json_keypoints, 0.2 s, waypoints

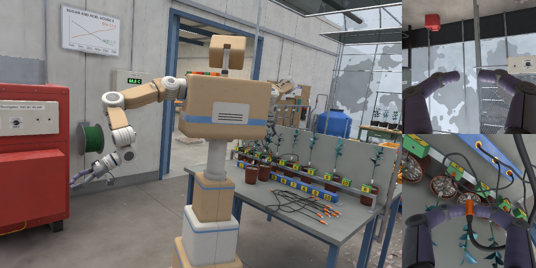R 424 -561 276, 19 -13 -97, 53 85 -1, 7, tips 0 -11 129, 0 12 130. L -274 680 212, -18 84 -51, -98 -21 0, 25, tips 0 21 130, 0 -20 131. Base. Camera -1285 517 625, 94 -30 -18, -29 -95 9
{"right": {"points": [400.6, -545.6, 393.0, 416.5, -572.8, 276.4, 430.9, -549.8, 276.2], "thumb": [0.0, -11.5, 129.2], "index": [0.0, 12.3, 130.3]}, "left": {"points": [-252.3, 578.9, 272.7, -296.3, 675.3, 212.1, -252.5, 684.7, 211.9], "thumb": [0.0, 21.0, 130.4], "index": [0.0, -20.4, 130.6]}, "base": [0.0, 0.0, 0.000]}

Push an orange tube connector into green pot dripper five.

{"right": {"points": [414.7, -512.0, 372.6, 446.8, -545.9, 261.7, 457.9, -529.3, 261.6], "thumb": [0.0, 5.5, 117.2], "index": [0.0, -14.7, 110.3]}, "left": {"points": [-252.6, 578.9, 272.6, -296.4, 675.3, 212.0, -252.8, 684.7, 211.8], "thumb": [0.0, 21.1, 130.6], "index": [0.0, -21.1, 130.5]}}
